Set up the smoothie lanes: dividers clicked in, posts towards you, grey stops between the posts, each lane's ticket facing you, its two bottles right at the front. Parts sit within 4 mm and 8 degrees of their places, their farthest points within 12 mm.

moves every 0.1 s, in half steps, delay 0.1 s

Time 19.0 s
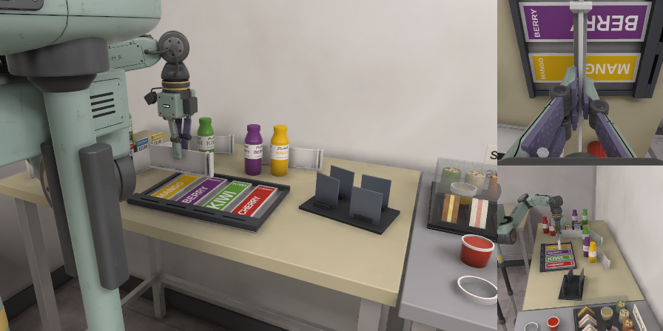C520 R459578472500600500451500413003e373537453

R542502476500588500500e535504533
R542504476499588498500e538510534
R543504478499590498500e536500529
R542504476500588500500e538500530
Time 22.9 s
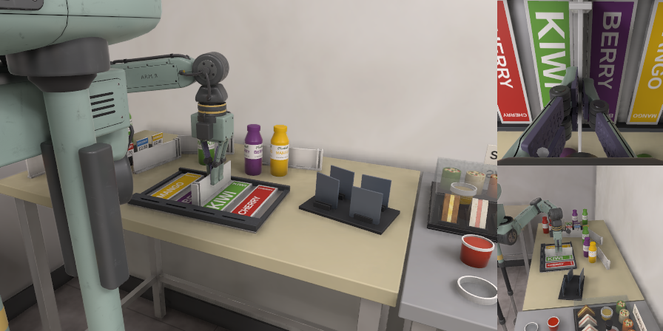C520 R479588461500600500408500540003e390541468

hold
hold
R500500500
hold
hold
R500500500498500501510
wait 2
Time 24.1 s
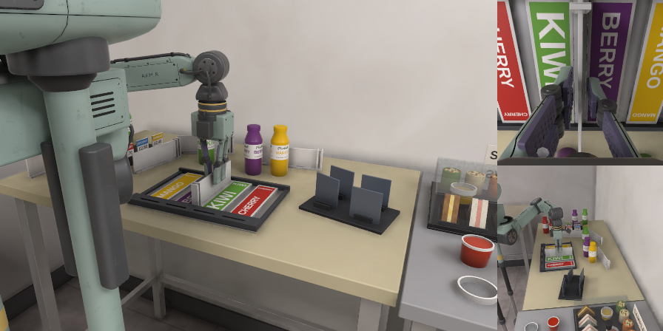C520 R479587461500600499408500540016e390541468

R492454512500484500500
R480466525500464500500e480470478
R469478536500442500500e469468467
R461486546500426500500e465470462
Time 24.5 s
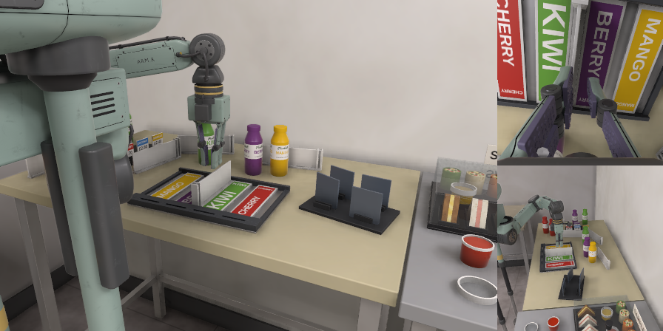C520 R475578466500600500401500516016e387535464

R458492552500420500500e465474462
R455494555501418502500e468474463
R454494556501414502500e471472462
R457496552500416500500e475474465
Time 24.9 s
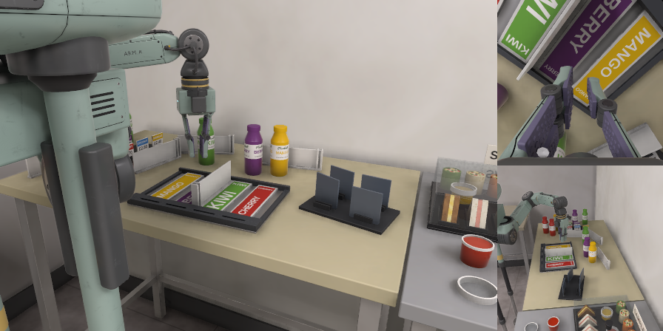C520 R466576477500600499409499458016e380529456

R455498555502414499500
R454498558503414501500e481504484
R455498555501416502500
R457498554500416500500
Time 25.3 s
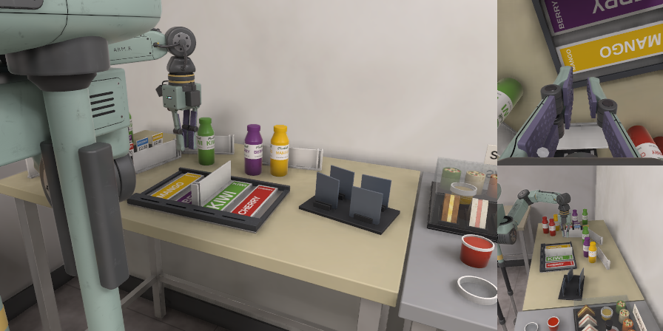C520 R458576487500600500445500417016e376528452

R455496555502416499500e490494487
R457498552503416501500e491506495
R455500555501416502500e496500495
R455500555500414500500e499488492
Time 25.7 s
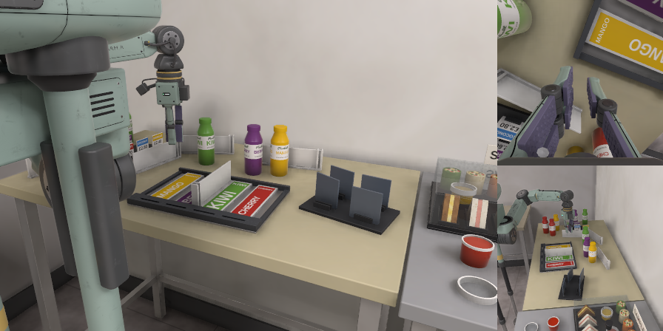C520 R448575499500600500504500400016e374528450

R457498552500416500500e498496496
R457500552501418502500e498512505
R458504552501422502500e500510506
R465506542502434499500e503498501
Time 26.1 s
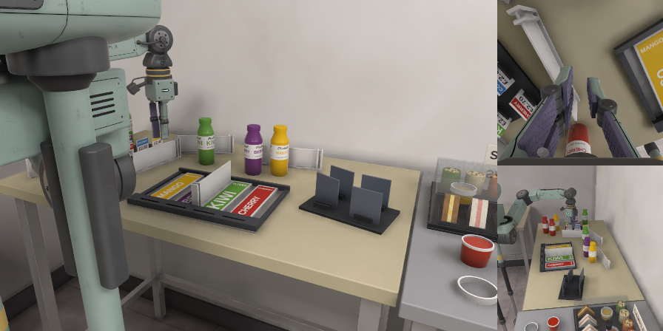C520 R439575510500600499560499420016e374528450

R474506532502450499500e502494499
R484506519501468502500
hold
hold
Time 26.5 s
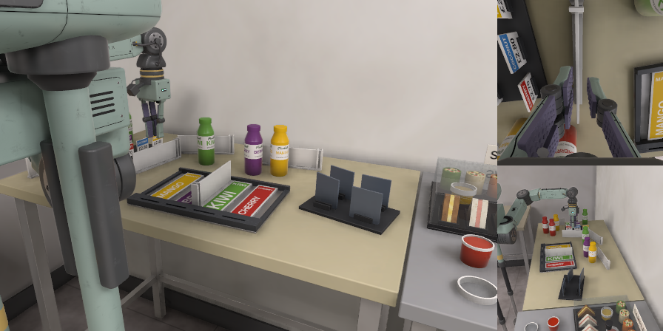C520 R434577516500600499582500443016e374528450

hold
hold
hold
R498516501
R496534502501502497500
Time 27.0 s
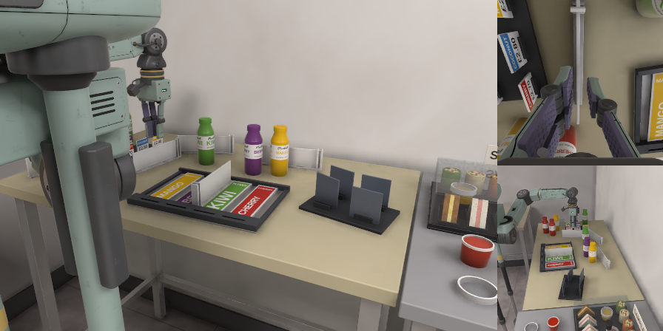C520 R434577516499600500582500443016e374528450

R497544503
R496546502500502500500e492520501
R500540500e496512502
R500534500500500500484
